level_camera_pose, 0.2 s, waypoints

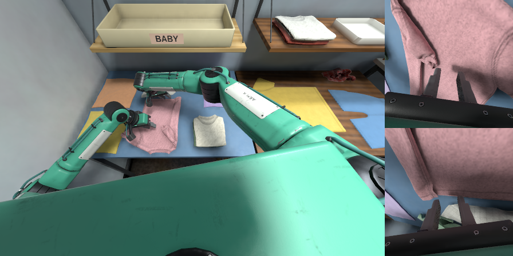R -161 602 574, 37 86 35, -92 37 7, 32. L -221 593 352, 35 91 24, -94 35 4, 30. Base. Camera 646, 0 87 50, 100 0 0
R460651393537586535408537507032 L445648338535591524406535504030 B500500500

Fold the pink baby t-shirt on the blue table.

R449644393518589541402518504032 L431642338517594530402517502030
